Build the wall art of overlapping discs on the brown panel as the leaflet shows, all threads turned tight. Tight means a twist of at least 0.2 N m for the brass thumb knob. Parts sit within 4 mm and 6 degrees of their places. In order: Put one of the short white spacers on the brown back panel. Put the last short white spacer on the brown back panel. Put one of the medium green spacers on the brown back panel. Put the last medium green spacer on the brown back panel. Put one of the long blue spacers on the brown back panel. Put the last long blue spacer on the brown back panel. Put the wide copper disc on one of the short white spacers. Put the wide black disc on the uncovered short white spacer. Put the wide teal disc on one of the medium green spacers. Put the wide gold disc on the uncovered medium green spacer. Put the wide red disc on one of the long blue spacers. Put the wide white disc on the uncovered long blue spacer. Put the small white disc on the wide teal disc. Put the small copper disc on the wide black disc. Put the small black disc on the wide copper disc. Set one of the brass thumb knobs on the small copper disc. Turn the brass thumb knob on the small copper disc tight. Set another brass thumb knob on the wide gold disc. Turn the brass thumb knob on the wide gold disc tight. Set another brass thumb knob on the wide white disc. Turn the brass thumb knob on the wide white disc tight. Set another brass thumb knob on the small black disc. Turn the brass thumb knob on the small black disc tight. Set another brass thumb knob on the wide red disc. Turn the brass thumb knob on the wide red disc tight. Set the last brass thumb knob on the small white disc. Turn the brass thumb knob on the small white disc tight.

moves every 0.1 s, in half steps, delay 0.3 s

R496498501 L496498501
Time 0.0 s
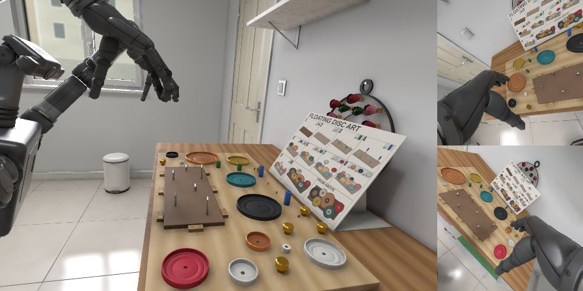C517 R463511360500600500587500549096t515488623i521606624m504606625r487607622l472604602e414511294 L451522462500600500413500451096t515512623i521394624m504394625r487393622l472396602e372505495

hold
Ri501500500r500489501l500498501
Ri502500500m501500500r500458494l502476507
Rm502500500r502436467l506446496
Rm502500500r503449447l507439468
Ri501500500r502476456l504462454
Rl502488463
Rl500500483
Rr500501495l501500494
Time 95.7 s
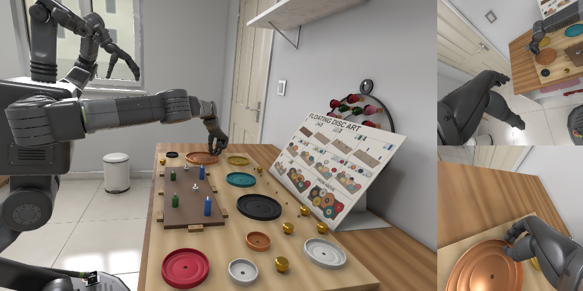C517 R502586515490599490566514574011t515533624i524559625m506559625r490540566l479539560e470524426 L398507515500600500412500453096t515512623i521394624m504394625r487393622l472396602e335501555

Rt500503500i500495500m500495500
Rt499503501i500496500m501500500
Rt499504501
Rt500505498i499497499m500496498
Rt502517492i497491496m499489495r500500498l500500498
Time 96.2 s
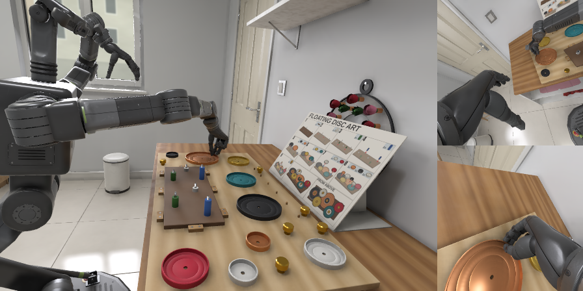C517 R502586515491599490566514574000t516538624i524553626m506552626r490540566l479539560e470524426 L398507515500600500412500453096t515512623i521394624m504394625r487393622l472396602e335501555

Rt504528486i496485493m498484492r500500497
Rt504531484i496484492m498485492l501500497
Rt504531484m498485492r500500497
Rt504532484i495485493r500500497l501501498
Ri498484493r500500497l500500498
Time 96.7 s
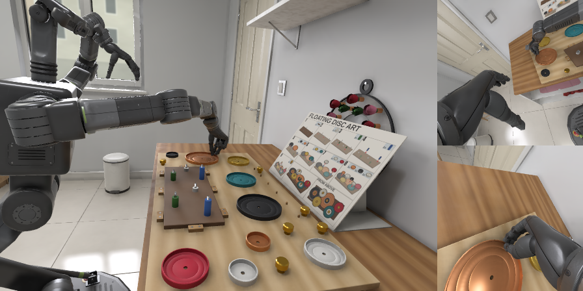C517 R502586515490599490566514574000t515540624i525550625m507550625r490540564l479539558e470524426 L398507515500600500412500453096t515512623i521394624m504394625r487393622l472396602e335501555

Rr500500497l500500498
hold
Rr500501497l500501498
hold
hold
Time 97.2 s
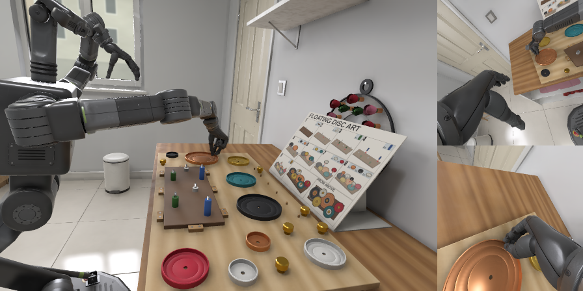C517 R502586515491599490566514574000t515540624i524550625m505549625r490540560l479540555e470524426 L398507515500600500412500453096t515512623i521394624m504394625r487393622l472396602e335501555

Rt504532483r500501498l500501498
R499494498
R499470498
R499440496r499502499e495466498
R498410494e492452496
R498394490e491448499
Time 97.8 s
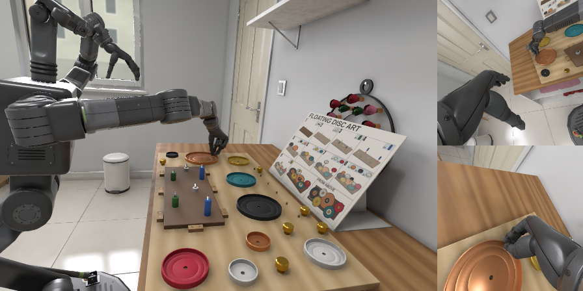C517 R502586515491599490566514574000t515540624i524550625m505549625r490541557l478541552e470524426 L398507515500600500412500453096t515512623i521394624m504394625r487393622l472396602e335501555

R501392468e501442474
R501410440
R502444408
R501474389
R502494380498502501500
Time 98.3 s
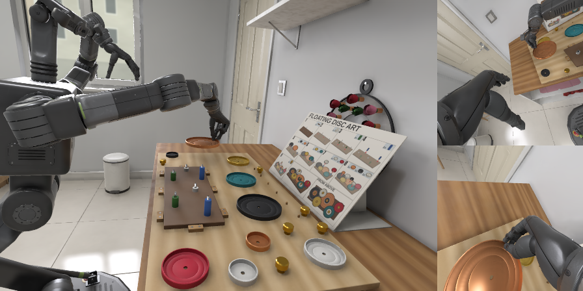C517 R501565513491599490566514574000t515540624i524550625m505550625r490543556l478542551e469513423 L398507515500600500412500453096t515512623i521394624m504394625r487393622l472396602e335501555

R501498382e520484386
R500500380499502503500e511484385
R500498380499502503500
R502498380
R502500380498502501500
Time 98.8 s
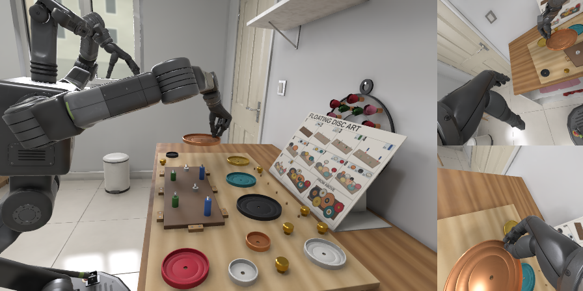C517 R502558487491599490566513574000t515540624i524550625m505550625r490543556l478542551e477505395 L398507515500600500412500453096t515512623i521394624m504394625r487393622l472396602e335502555

R502500380
R502500380e478512389
R500500380
R501508387
R501536410
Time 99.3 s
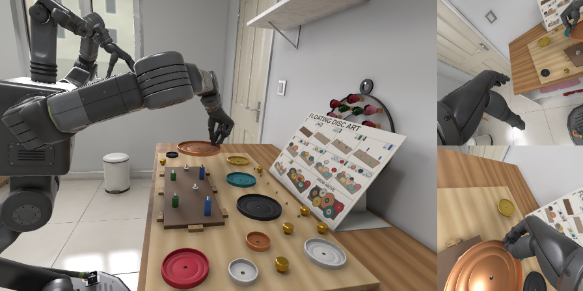C517 R503558457491599490568514572000t515540624i524550625m505550625r490543556l478542551e476505366 L398507515500600500412500453096t515512623i521394624m504394625r487393622l472396602e335502555

R500562438
R499570468
R500556489e500514494
R500532500i495484492m499486492e503506501
R499514503500502500500e503504501
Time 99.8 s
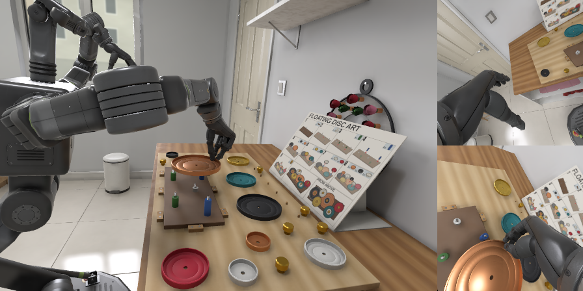C517 R503565431491599490568514572000t515540624i524550625m505550625r490543556l478542551e470513343 L398507514500600500412500453096t515512623i521394624m504394625r487393622l472396602e335502555

Re501500502
hold
R499498498
hold
hold
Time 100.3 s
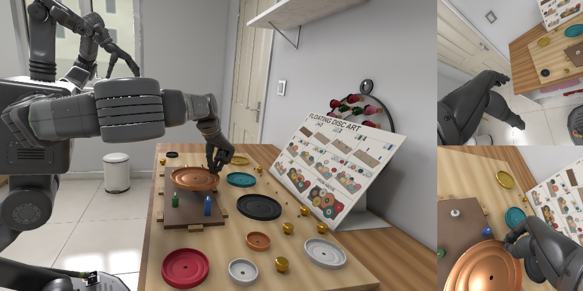C517 R503574430490599490568514572000t515540624i523550625m507550625r490543556l478542551e470516342 L398507514500600500412500453096t515512623i521394624m504394625r487393622l472396602e335501555

hold
hold
R499500503
hold
hold
hold
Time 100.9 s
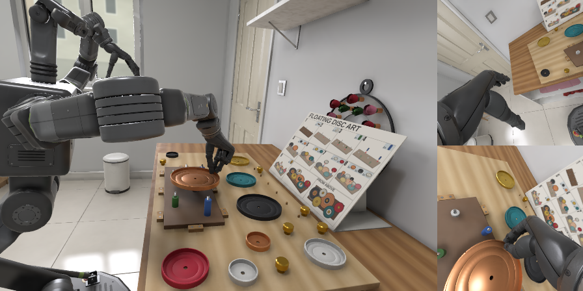C517 R503574430490599490568514572000t515540624i523550625m507550625r490543556l478542551e470516342 L398507514500600500412500453096t515512623i521394624m504394625r487393622l472396602e335502555

R500502504
R498506507
hold
R499500503
R500498500
hold
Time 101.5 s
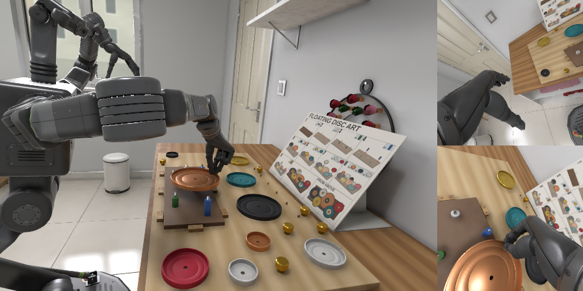C517 R503575431490599490568514572000t515540624i523550625m507550625r490543556l478542551e470516343 L398507514500600500412500453096t515512623i521394624m504394625r487393622l472396602e335502555

hold
R500500500
R500502500
R500506500
R499510498
R499510498
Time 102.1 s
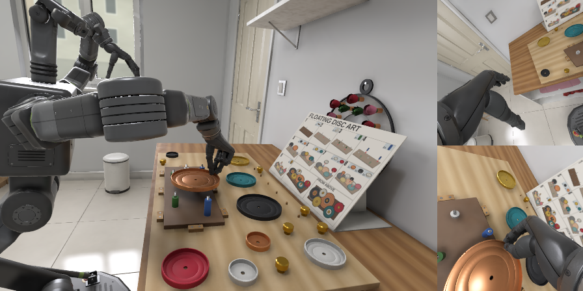C517 R503575432490599490568514572000t515540624i523550625m507550625r490543556l478542551e471516343 L398507515500600500412500453096t515512623i521394624m504394625r487393622l472396602e335502555

R497506499
hold
hold
R500498500
hold
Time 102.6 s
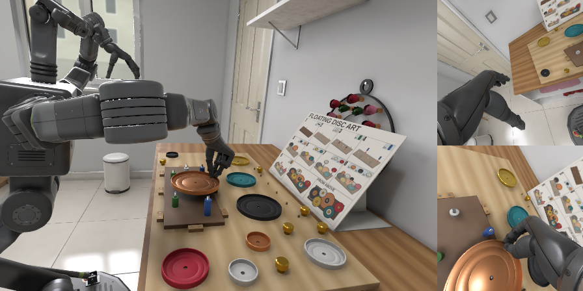C517 R503578432490599490568514572000t515540624i523550625m507550625r490543556l478542551e471517343 L398507515500600500412500453096t515512623i521394624m504394625r487393622l472396602e335502555

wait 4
R500502500i497485492m498486491
R500506500
R499510498
R497510499
R497510499
R498506501
hold
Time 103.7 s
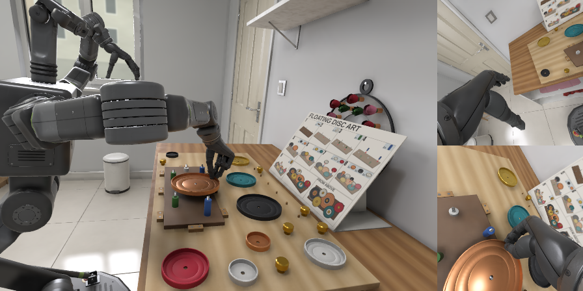C517 R503579432490599490568514572000t514540624i520551625m505550625r490543556l478542551e471517343 L398507515500600500412500453096t515512623i521394624m504394625r487393622l472396602e335502555

hold
hold
Rt503528487m500487493
Rt501513495i500492497m500494497
Rt500499500i500501500m501500500
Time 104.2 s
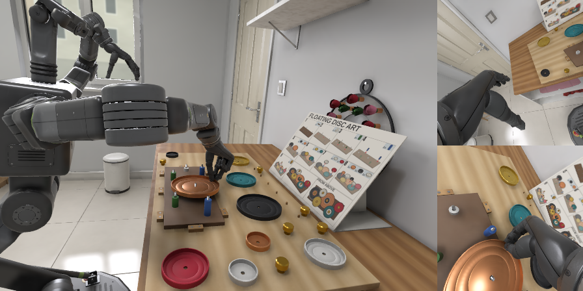C517 R503581432490599490568514572000t514540624i520551625m505550625r490543556l478542551e471518343 L398507515500600500412500453096t515512623i521394624m504394625r487393622l472396602e335502555

Rm501501500
Rt500499500i499502500m500502500
Rt500499500i499502500m500502500
Rt500497500i499504500m500504500
Rt501491500i501509500m500511500r500498504l500499501
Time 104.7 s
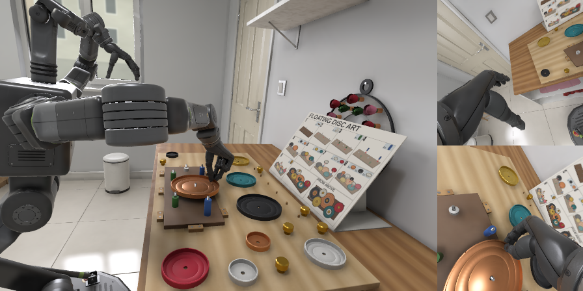C517 R503581432490599490568514572000t514538624i520552625m506551625r490543556l478542551e471518343 L398507515500600500412500453096t515512623i521394624m504394625r487393622l472396602e335502555

Ri503509500r500499504l501498505
Rt501495500m501507500r500498507l500499504
Ri503503500l500499503
R499496498r500500503l500500502
R499492498r500500502
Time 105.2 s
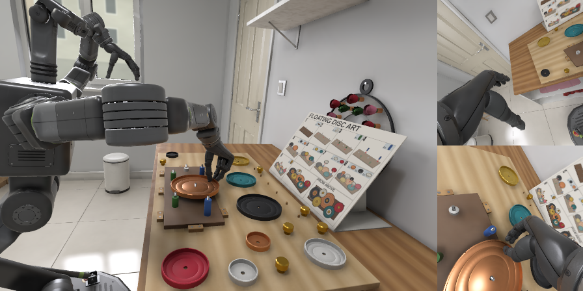C517 R503581432490599490568514572015t515531624i520560625m505561625r490541559l478540553e471518343 L398507515500600500412500453096t515512623i521394624m504394625r487393622l472396602e335502555

R503476497r500500502l501500502
R510458492502504499500t500501500r500500502
R529458474503514497500r500500502l500500502
R550472456505526496500l500500502e484498474
R560488448504534494500e485498476
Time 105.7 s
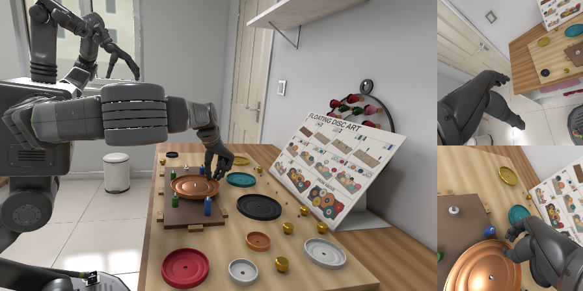C517 R503579431490599490568514572019t515529624i523563625m506563625r490541564l478540557e471518343 L398507515500600500412500453096t515512623i521394624m504394625r487393622l472396602e335502555

R560494448504538492500
R555498452504538492500
R554498455504538492500
R554500455504538492500
R554500455503536490500
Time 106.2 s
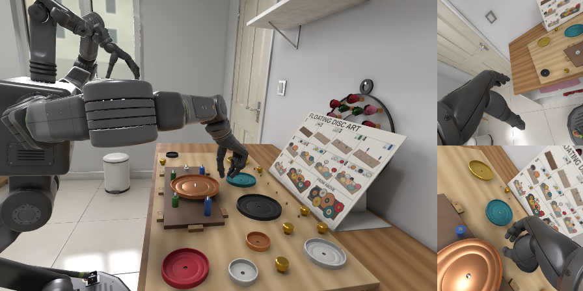C517 R515573422492600495583509555018t515530624i523563625m506563625r490541566l478539559e468517338 L398507514500600500412500453096t515512623i521394624m504394625r487393622l472396602e335502555

R557506451503536490500
R561516447501534491500
R550528456500522496500e503508503
R531534474499510498500e504504505
R513526489
